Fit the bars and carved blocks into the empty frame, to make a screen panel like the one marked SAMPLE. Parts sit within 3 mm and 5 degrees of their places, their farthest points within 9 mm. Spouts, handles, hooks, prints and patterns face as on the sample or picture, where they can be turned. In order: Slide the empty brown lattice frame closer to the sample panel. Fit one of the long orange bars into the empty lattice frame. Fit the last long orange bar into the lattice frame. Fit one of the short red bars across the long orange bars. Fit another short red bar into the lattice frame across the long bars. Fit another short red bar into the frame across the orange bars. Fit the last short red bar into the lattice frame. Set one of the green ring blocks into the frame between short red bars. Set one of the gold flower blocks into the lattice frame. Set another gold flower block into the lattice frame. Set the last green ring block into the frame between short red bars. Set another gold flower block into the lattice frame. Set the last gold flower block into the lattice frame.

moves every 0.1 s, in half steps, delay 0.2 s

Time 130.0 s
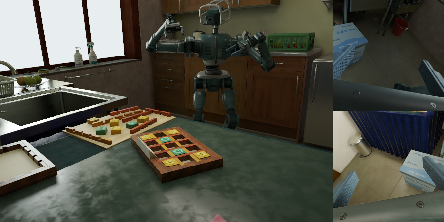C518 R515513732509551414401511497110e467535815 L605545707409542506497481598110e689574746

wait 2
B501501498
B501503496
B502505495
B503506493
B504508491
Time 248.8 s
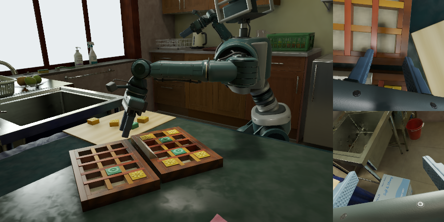C518 R523513674414551509517511598110e614535704 L458583455466593491475500597050e549535442

L467502607502508499500
L467502607500510500500
L469500606500510500500e428518530
L468498604501510502500
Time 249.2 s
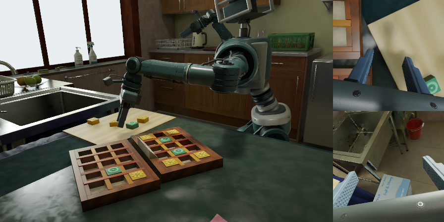C518 R523513674414551509517511598110e614535704 L452583475466594493481500598050e539539446

L467500602501510502500
L470504599500508500500
L473506591500508500500
L480512565
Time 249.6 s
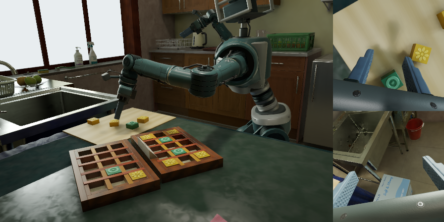C518 R523513674414551509517511598110e614535703 L446583498465593496488500599050e524543454

L487518537500504500500
L494512516
hold
hold
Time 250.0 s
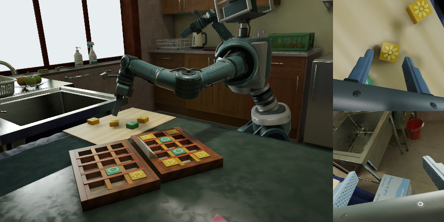C518 R523513674414551509517511598110e614535703 L442585512465594497492500600050e514546462

hold
L495510498
L488520499
L486528498502500499500
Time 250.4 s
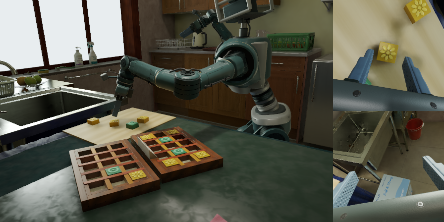C518 R523513674414551509517511598110e614535703 L441586513465593497493500600050e514547462

L488530497
L493526499
L498520501
L500512500
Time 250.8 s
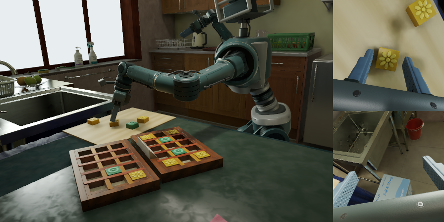C518 R523513674414551509517511598110e614535703 L439593513465594498493499600050e513549463

hold
hold
L500498500500500500460
L500498500500500500460
L500500500500500500460
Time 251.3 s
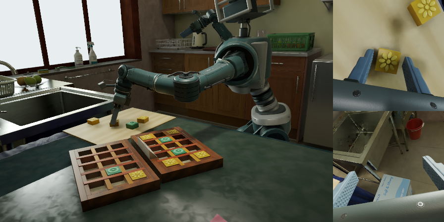C518 R523513674414551509517511598110e614535703 L439594513465594498493499600050e513549463

L500500500500500500460
hold
hold
hold
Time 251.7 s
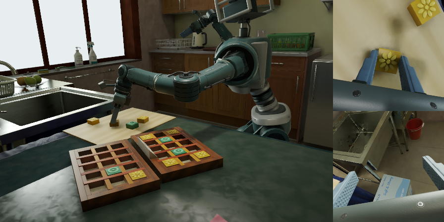C518 R523513674414551509517511598110e614535703 L439594513465594498493499600036e513549463

hold
L500482500
L501460497
L498440483500498500500
L496438460500494500500
L494458427500490500500
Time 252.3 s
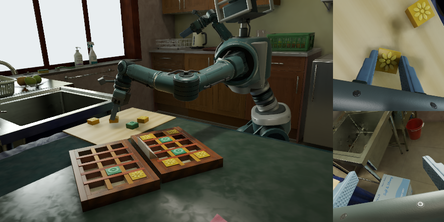C518 R523513674414551509517511598110e614535703 L438586511465594498492500600036e513547463

L491484400500486500500
L490498387500486500500
L490500387500486500500
L491500389498486501500
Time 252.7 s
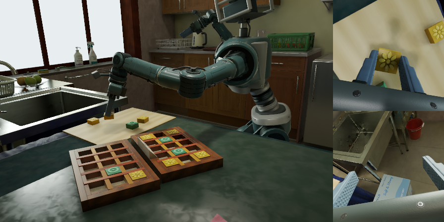C518 R523513674414551509517511598110e614535703 L437581495465594495484499599036e517545459

L491500389498486501500
L488500388500486500500
L490500387500486500500
L491500389498484501500
